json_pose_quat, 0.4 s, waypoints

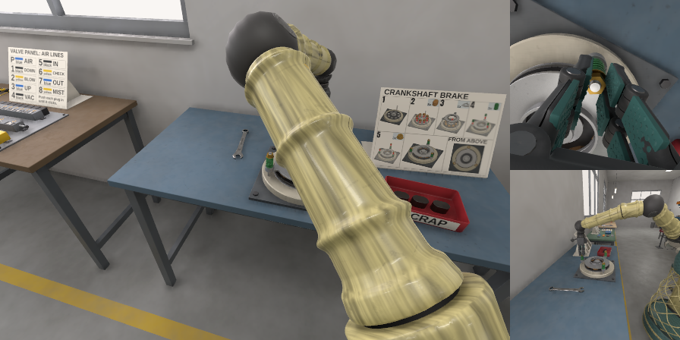R 886 -466 144, 0 0 -100, -37 -93 0, 16. Base. Camera 133 -24 608, 75 -22 -62, -28 -96 0
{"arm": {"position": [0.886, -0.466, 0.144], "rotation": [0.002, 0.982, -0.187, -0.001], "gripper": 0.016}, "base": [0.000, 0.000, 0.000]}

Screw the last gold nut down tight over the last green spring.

{"arm": {"position": [0.885, -0.466, 0.143], "rotation": [0.002, 0.982, -0.191, -0.002], "gripper": 0.032}}
